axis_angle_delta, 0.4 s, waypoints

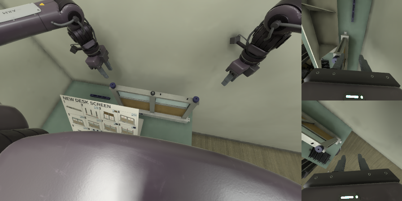R 507 -270 358, 0 -1 -100, 65 -76 0, 38. L 490 315 311, 0 -18 -98, 100 -1 0, 45. Base. Camera 120 13 772, 47 9 -88, 19 -98 0

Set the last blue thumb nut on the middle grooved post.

right position: 0.0 0.1 0.0
left position: -4.0 13.5 -5.9
base: 0.0 0.0 0.0
